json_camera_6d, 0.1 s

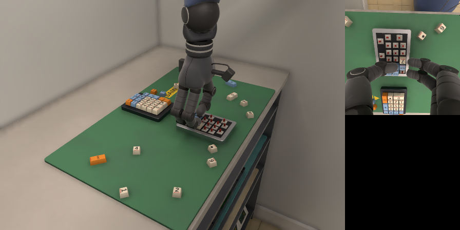R 61 10 733, 1 83 55, -55 46 -69, 20, tips 0 -22 158, 15 21 160, -15 20 160. Base. Camera 458, -1 -83 -55
{"arm": {"position": [0.061, 0.010, 0.733], "rotation": [0.833, 0.299, -0.466, -0.553, 0.463, -0.692], "gripper": 0.020, "thumb": [0.000, -0.022, 0.158], "index": [0.015, 0.021, 0.160], "middle": [-0.015, 0.020, 0.160]}, "base": [0.000, 0.000, 0.000]}

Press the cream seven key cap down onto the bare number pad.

{"arm": {"position": [0.061, 0.009, 0.733], "rotation": [0.833, 0.298, -0.466, -0.553, 0.464, -0.692], "gripper": 0.021, "thumb": [0.000, -0.022, 0.158], "index": [0.015, 0.021, 0.160], "middle": [-0.015, 0.020, 0.160]}, "base": [0.000, 0.000, 0.000]}
